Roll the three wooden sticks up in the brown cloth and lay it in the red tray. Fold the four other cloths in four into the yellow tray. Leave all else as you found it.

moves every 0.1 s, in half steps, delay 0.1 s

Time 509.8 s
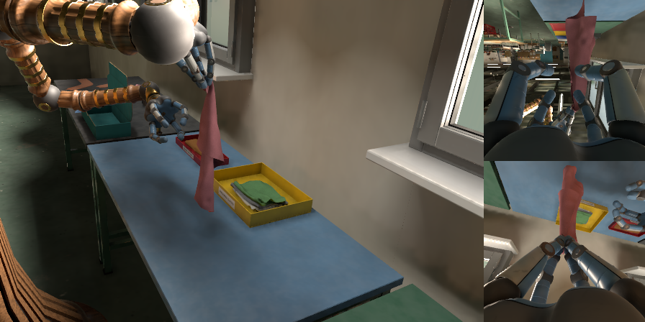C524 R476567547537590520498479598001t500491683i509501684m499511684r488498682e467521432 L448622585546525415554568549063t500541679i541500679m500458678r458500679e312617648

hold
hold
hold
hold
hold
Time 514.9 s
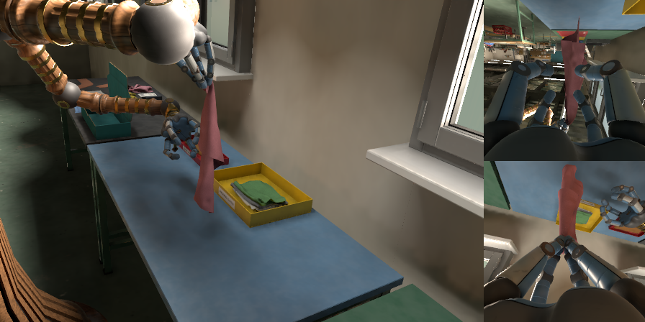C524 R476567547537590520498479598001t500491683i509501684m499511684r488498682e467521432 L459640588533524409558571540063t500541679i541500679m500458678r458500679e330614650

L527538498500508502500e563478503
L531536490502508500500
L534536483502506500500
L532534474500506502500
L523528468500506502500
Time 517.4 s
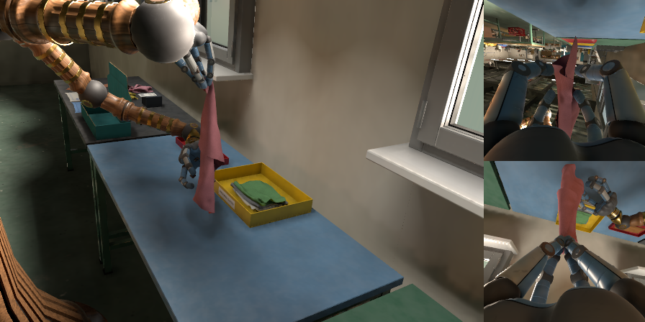C524 R476567547537591520498479598001t500491683i509501684m499511684r488498682e467521432 L475658568521524405560573532063t500541679i541500679m500458678r458500679e360608640

hold
hold
hold
hold
hold
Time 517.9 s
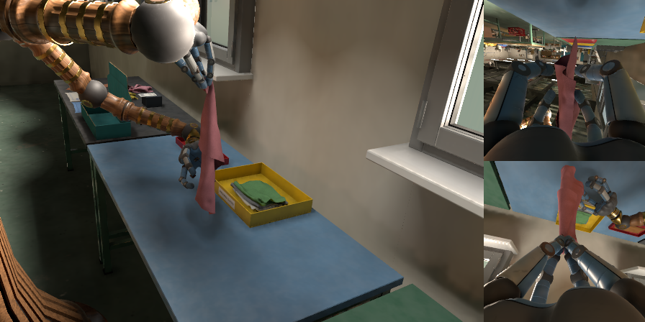C524 R476567547537590520498479598001t500491683i509501684m499511684r488498682e467521432 L475658568521524405560573532063t500541679i541500679m500458678r458500679e360608640

hold
hold
hold
hold
L496496499t500498500i498500500m500501500r502500500
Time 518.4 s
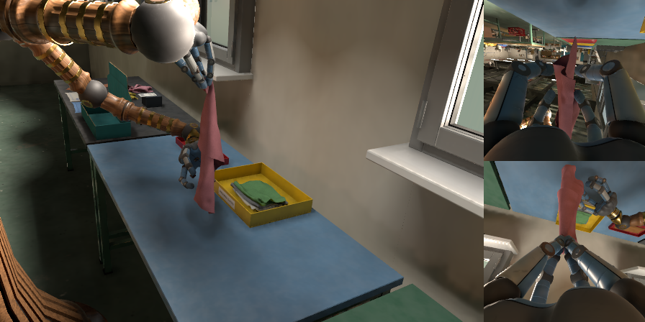C524 R476567547537590520498479598001t500491683i509501684m499511684r488498682e467521432 L475658568521524405560573532063t500541679i541500679m500458678r458500679e360608640

Lt500495500i495500500m500504500r505500500
L497496497
Lt500495500i495500500m500504500r505500500
L497496497t500495500i495500500m500504500r505500500
L497496497t500495500i495500500m500504500r505500500
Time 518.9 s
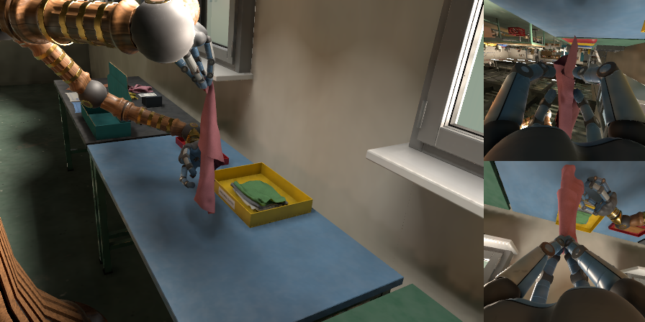C524 R476567547537590520498479598001t500491683i509501684m499511684r488498682e467521432 L475658567521524405560573532053t500535679i536500679m500462678r463500679e360608640

L498496498t500495500i495500500m500504500r505500500
Lt500495500i495500500m500504500r505500500
Lt500495500i495500500m500504500r505500500
L496498499t500495500i495500500m500504500r505500500
Lt500495500i495500500m500504500r505500500
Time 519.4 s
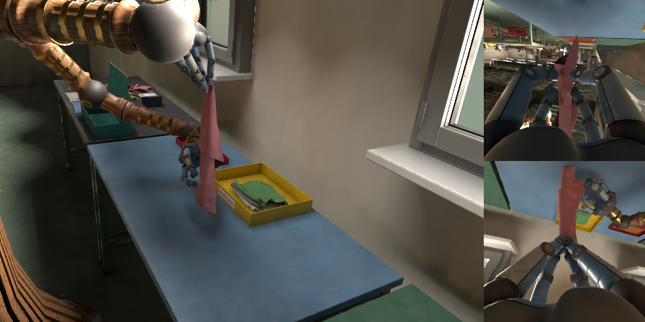C524 R476567547537591520498479598001t500491683i509501684m499511684r488498682e467521432 L475657566521524405560573532039t500527679i529500679m500468679r471500679e360608640

Lt500495500i495500500m500504500r506500500
Lt500495500i495500500m500504500r506500500
Lt500495500i494500500m500504500r506500500
Lt500495500i494500500m500505500r506500500
Lt500495500i494500499m500505500r506500499
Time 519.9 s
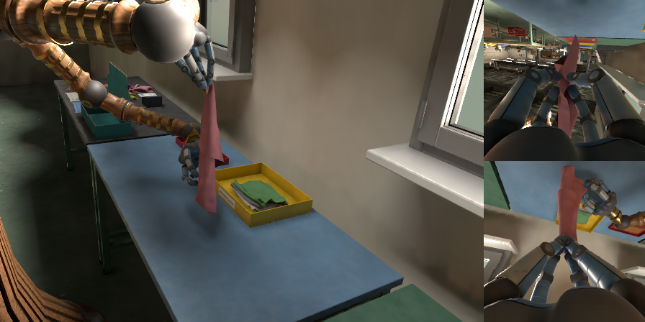C524 R476567547537590520498479598001t500491683i509501684m499511684r488498682e467521432 L475657566521524405560573532025t500519679i521500679m500474679r479500679e360608640

Lt500495500i494500499m500505500r506500499
Lt500495500i494500500m500505500r506500500
Lt500495500m500505500r505500500
Lt500495500i495500500m500505500r505500500
Lt500494499i493500499m500505500r506500499
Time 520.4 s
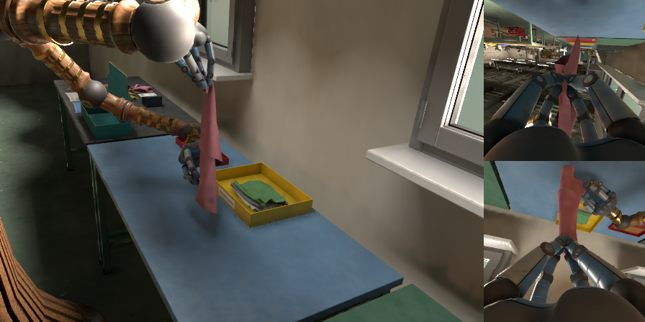C524 R476567547537591520498479598001t500491683i509501684m499511684r488498682e467521432 L475657566521524405560573532011t500512680i514499680m500481679r487500679e360608640

Lt500493499i493501499m500505500r506500499
Lt500492499i491501500m500506500r508500500
Lt500491499i496502498m500507499r509500500
Lm499509498r510500498
Lm499510498
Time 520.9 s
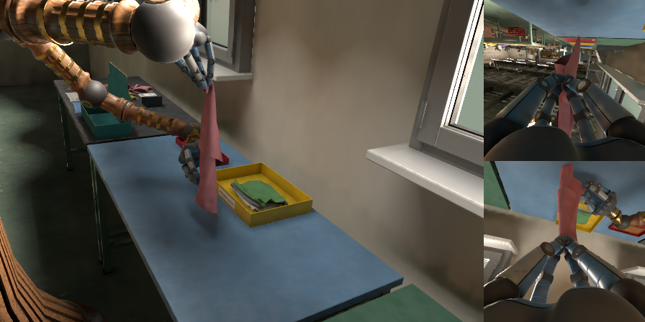C524 R476567547537590520498479598001t500491683i509501684m499511684r488498682e467521432 L475657566521524405560573532006t500510683i513498683m501484682r489499684e360608640

Lt500490495i487502496m499509495r511501495
Lt500487493i482502494m499513492r516500492
Lt500483492i478502491m499517489r521500490
hold
hold
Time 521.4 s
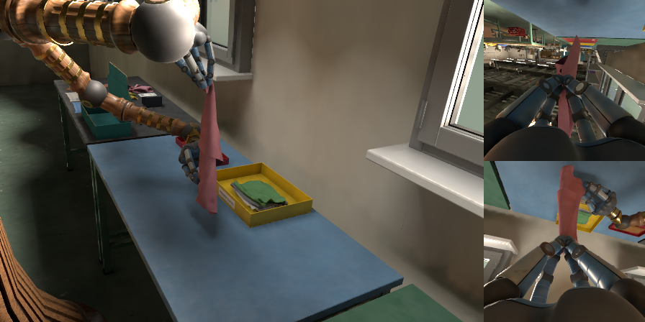C524 R476567547537590520498479598001t500491683i509501684m499511684r488498682e467521432 L475657566521524405560573532003t500509683i511498683m502487680r489500684e360608640

R498498502 L492494509502498500500
R500500502500498500500 L486492519506496501500i479503490
R500500500498496500500 L479488532510494502500
R500500500 L473484539512494503500e464498535
R500502500498496498500 L473482541511494504500e465492538
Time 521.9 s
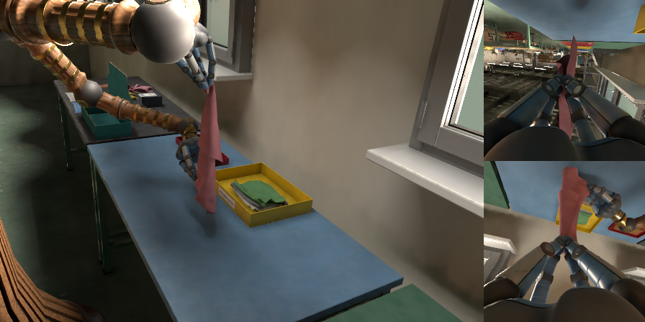C524 R477568547537591520496479598001t500491683i509501684m499511684r488498682e467521431 L472656571525530408558572539003t500509683i511498684m502486681r490499684e354609643

R500504500498496498500 L475480540511492504500i479502489e466492536
R502504498498496500500 L474478535514494503500
R503504497496494499500 L474476535514496503500
R503504497496492499500 L474474535513496505500
R500504498496492499500 L474472533513494505500
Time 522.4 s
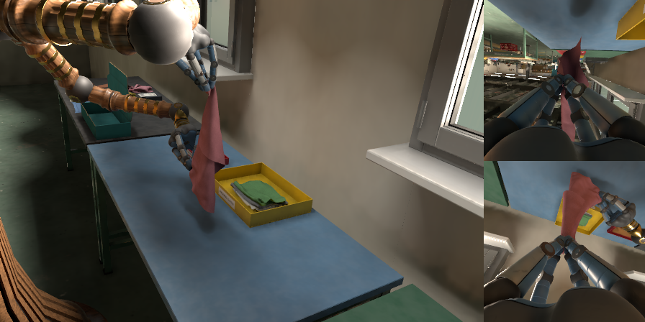C524 R478569546537591520491482598001t500491683i509501684m499511684r488498682e466521431 L465651582530542414552568551003t500509683i511498684m502486681r490499684e342608654

R500504498496494499500 L475468531515494505500e481474541
R501506496498494498500 L477466532516496503500e485468544
R503506497498494500500 L479466530512496503500e488472536
R501506496496494499500 L481470522509498504500
R500504498 L484476517509498504500
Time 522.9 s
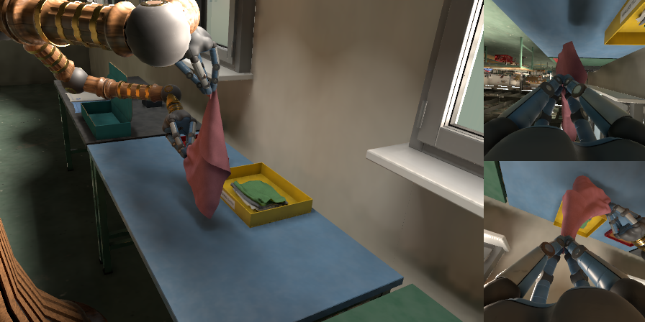C524 R480571545536591520485485598001t500491683i509501684m499511684r488498682e465522429 L460643591533554422546563563003t500509683i511498684m502486681r490499684e334602664

R500502500498496500500 L487482512508498502500
R498500500
L496496501
L498498500
hold
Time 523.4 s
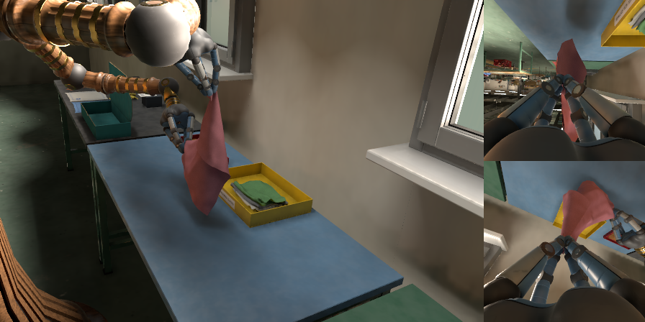C524 R480572545536591519482486597001t500491683i509501684m499511684r488498682e465522429 L458640593533558425544560566003t500509683i511498684m502486681r490499684e332598668

hold
hold
hold
hold
hold
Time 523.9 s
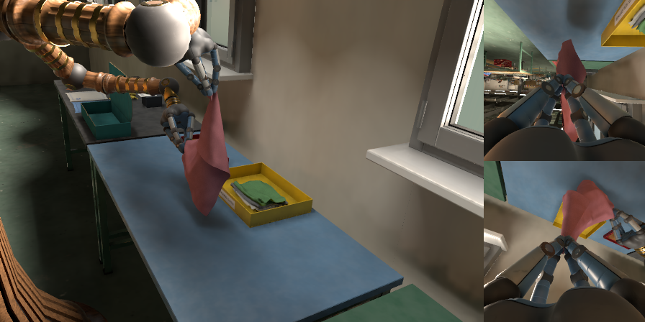C524 R480572545536591519482486597001t500491683i509501684m499511684r488498682e465522429 L458640593533558425545560566003t500509683i511498684m502486681r490499684e333598668

hold
hold
hold
hold
hold
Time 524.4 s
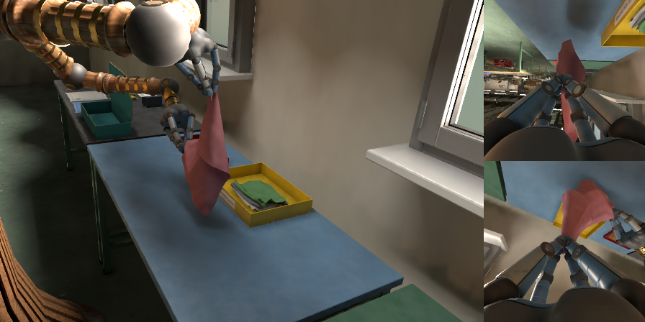C524 R480572545536591519482486597001t500491683i509501684m499511684r488498682e465522429 L458640593533558425545560566003t500509683i511498684m502486681r490499684e333598668

hold
hold
hold
hold
hold
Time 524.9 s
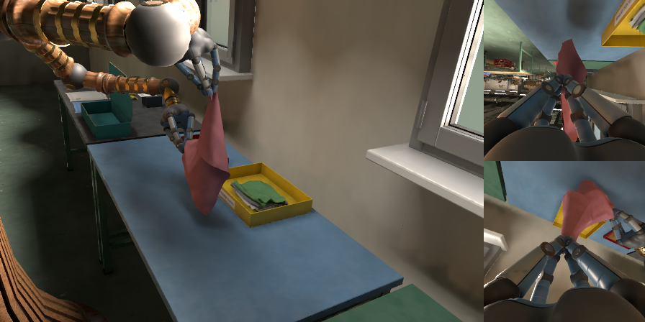C524 R480572545536591519482486597001t500491683i509501684m499511684r488498682e465522429 L458640593533558425545560566003t500509683i511498684m502486681r490499684e333598668

hold
hold
hold
hold
hold
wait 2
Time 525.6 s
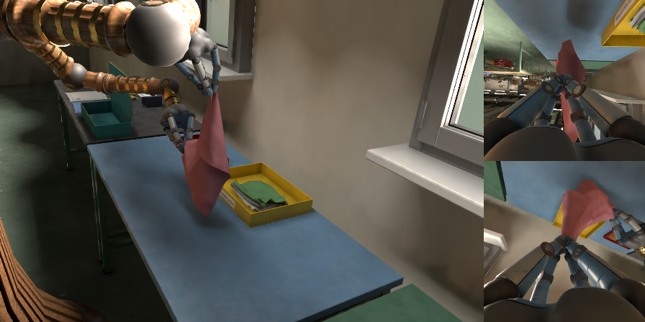C524 R480572545536591519482486597001t500491683i509501684m499511684r488498682e465522429 L458640593533558425545560566003t500509683i511498684m502486681r490499684e333598668

hold
hold
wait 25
R495502505 L491494512502498500500
R492504510502500500500 L484488525506498501500
R490506518 L479482541508498500500
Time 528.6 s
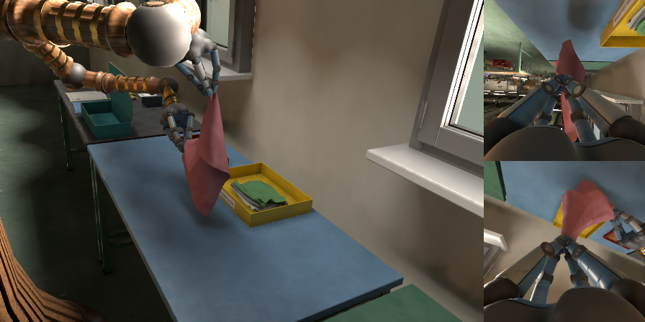C524 R480573546536591520482486597001t500491683i509501684m499511684r488498682e465522429 L457639595533559426544560567003t500509683i511497684m503486681r490499684e332598668

R487508524502500502500 L475480550510496500500e478474528
R486510526 L473480551512496501500
R486512526 L473480551512496501500
R486514526502500502500 L473480551512496503500
R486514528 L473480549512496503500
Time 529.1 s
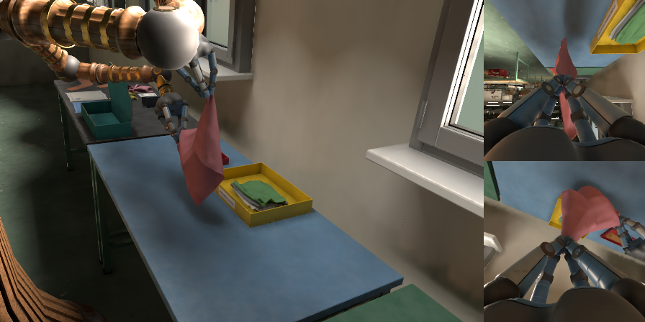C524 R477576553534592521483485597001t500491683i509501684m499511684r488498682e468524435 L451634609536567434540552575003t500509683i511497684m503486681r490499684e324592675

R488514528502500500500e512506529 L475480550512496501500e478470526
R486514528502500500500 L473482549512496501500
R486514528502500502500 L473480549512496503500
R485516530503500503500 L475480550512496503500
R487516530 L475480552512496501500
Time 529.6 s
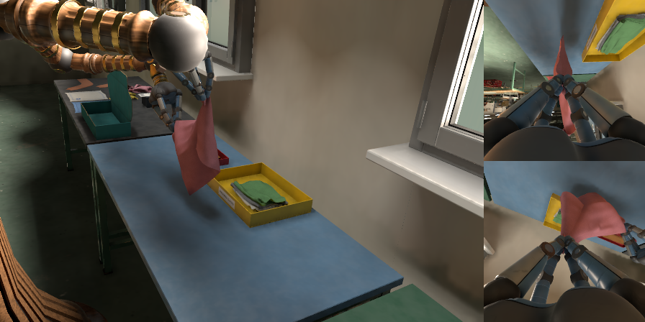C524 R474581561532592522483483597001t500491683i509501684m499511684r488498682e472527443 L444629624537574444536544582003t500509683i511497684m503486681r490499684e316585682

R485516532 L473480549512496501500e477470520
R485518532502500502500 L475482550512496501500e479468520
R485518532 L475482550512496503500
R487518532502500502500 L473480549512496503500
R485518532 L473482548512496501500
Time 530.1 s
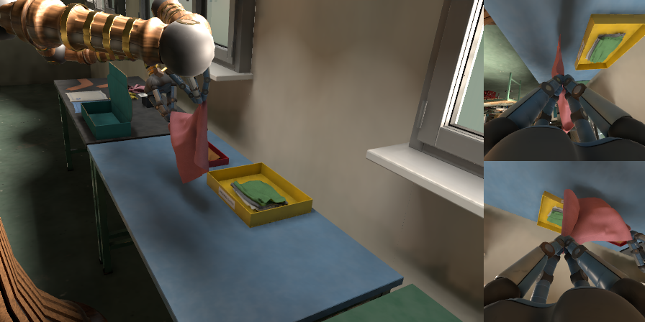C524 R470586570531592523484481597001t500491683i509501684m499511684r488498682e475531453 L437625639539580455532534588003t500509683i511497684m503486681r490499684e307577687

R485520534503498503500e506510538 L475482548514498501500
R484520535e507512536 L475482548516498501500
R486520536 L475482550516498503500
R484524535502500502500 L475482550514498503500
R484524537503500503500 L475480548514498501500e485464513
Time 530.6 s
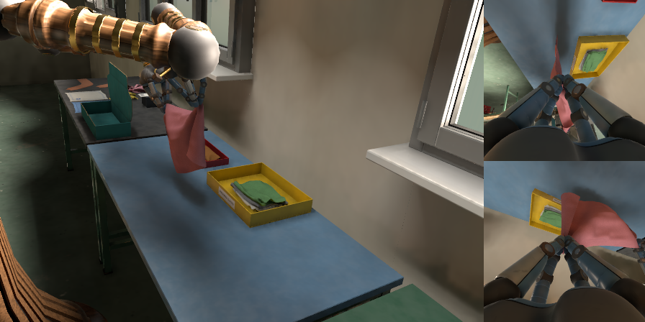C524 R467592581528593524483480597001t500491683i509501684m499511684r488498682e477535463 L430620654538586467529522593003t500509683i511497684m502486681r490499684e300570690

R483524539 L475482548516498501500
R483526539502500500500 L475482548516498501500
R483528539503500503500 L475482548514498501500
R483528541 L475482548514496503500
R485528542e500516547 L475482548516496503500
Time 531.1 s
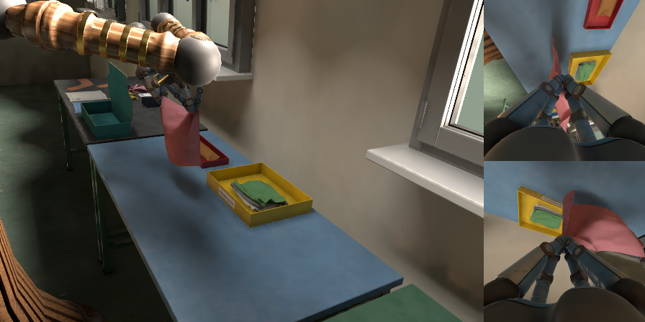C524 R462600593526593526484477596001t500491683i509501684m499511684r488498682e477541475 L423616669538590480527509596003t500509683i511497684m502486681r490499684e293561693

R483528543502500500500e500512547 L475482548516498501500
R483528543503500503500 L475482548516498501500
R483526539 L479484542514498501500e486468507
R487522532 L482486535512498503500e491474506
R491516525502500500500 L484488525508498502500e495486503
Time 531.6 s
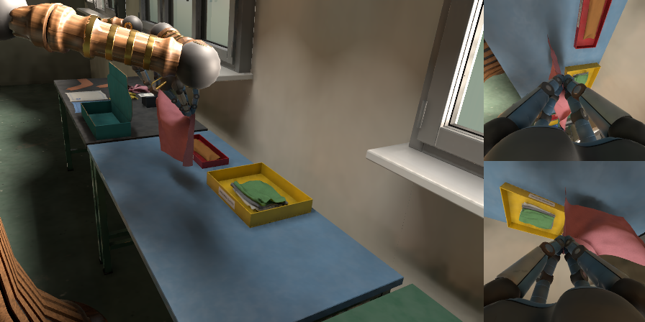C524 R458609606525593527485476596001t500491683i509501684m499511684r488498682e477546488 L417612683537593494525496597003t500509683i511497684m502486681r490499684e287554695

R492512517 L490492516506500501500
R495506505 L495494505504500501500
R497500497502498500500 L498496498
R499498496
hold
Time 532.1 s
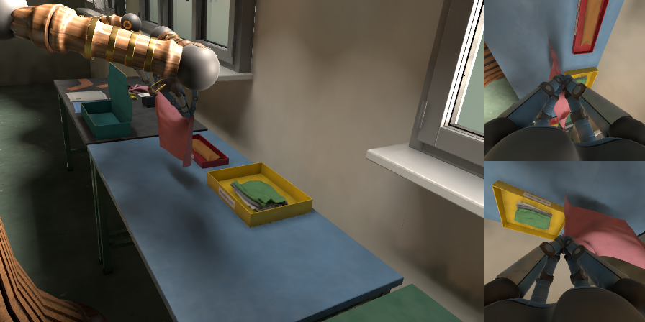C524 R457611609524593528484475596001t500491683i509501684m499511684r488498682e476548492 L415611687536593498524493597003t500509683i511497684m502486681r490499684e286551695

hold
R498498498
R499498496
R501498494 L501498496
hold
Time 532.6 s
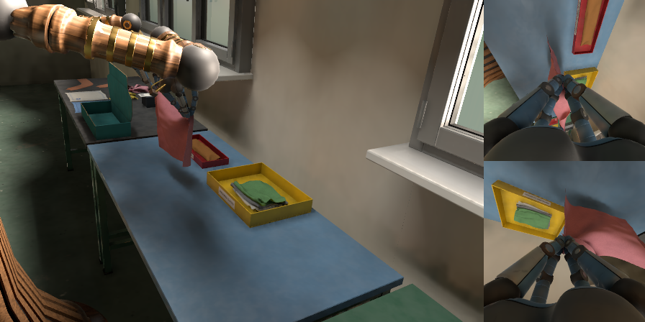C524 R457611609524593528484475596001t500491683i509501684m499511684r488498682e476548492 L415611687536593498524493597003t500509683i511497684m502486681r490499684e286551695

hold
hold
hold
hold
hold
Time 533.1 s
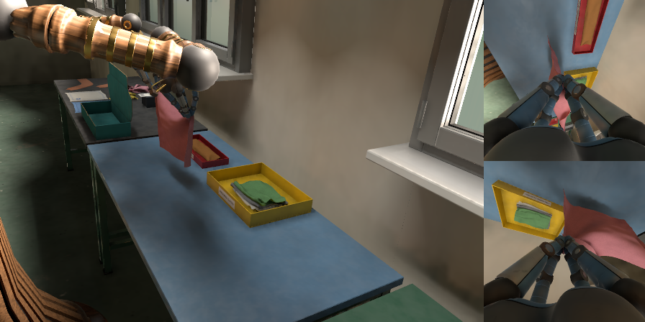C524 R457611609524593528484475596001t500491683i509501684m499511684r488498682e476548491 L415611687536593498524493597003t500509683i511497684m502486681r490499684e286551695

hold
hold
hold
hold
hold
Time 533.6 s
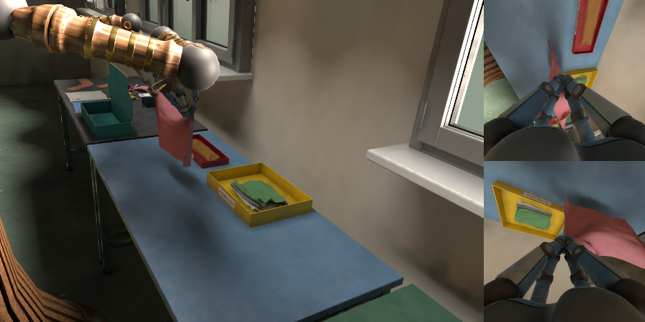C524 R457611609524593528484475596001t500491683i509501684m499511684r488498682e476548491 L415611687536593498524493597003t500509683i511497684m502486681r490499684e286551695

hold
R502500498498496500500 L502500498
R506504499496488499500 L504504501
R510508500495480497500 L508506502
R512510501495476497500 L511508504502500500500
R512508501494476499500 L511510504502500502500
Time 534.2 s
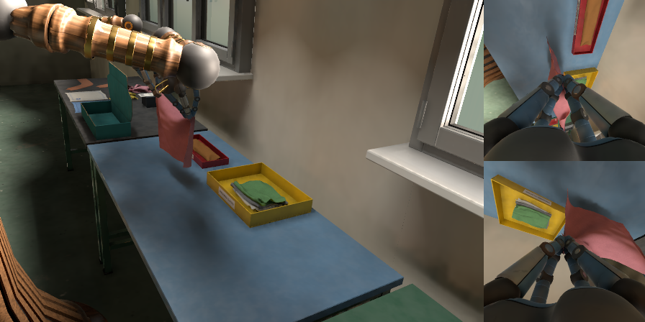C524 R458612610523593527475478594001t500491683i509501684m499511684r488498682e476546492 L417612687536593498524493597003t500509683i511497684m502486681r490499684e287552695

R514508501493476496500 L509508504
R514508503493476496500 L509508504
R512508503493476496500e502484509 L509508504502500500500
R512510501493474496500e502482509 L511508506
R512510501493474496500 L511508504
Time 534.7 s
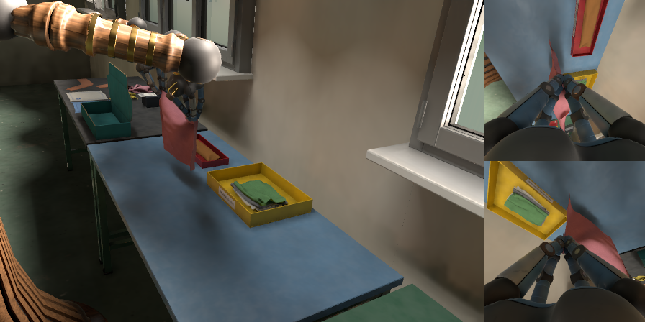C524 R462615611519595525453486587000t500491683i510501684m499511684r488498682e477543492 L420615690534594498525493597003t500509683i511497684m502486681r490499684e291552696

R514508503495476497500 L510510502500500502500
R514508503494476499500 L511510504
R514510501493476496500 L511508506502500502500
R512510501493476496500 L509508506
R512508501493476496500 L509508504
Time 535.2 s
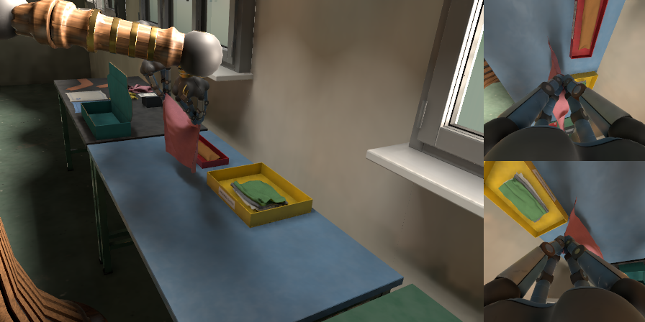C524 R466619612516596523433494574000t500491683i510501684m499511684r488498682e477540495 L423618692533594498525493597003t500509683i511497684m502486681r490499684e295553696

R512508501493476496500 L510510502
R512508501495478497500 L509508504502500500500
R510506502495480497500e501488516 L507506504
R506504499496486499500 L506504501
R504502499498490500500 L504502501
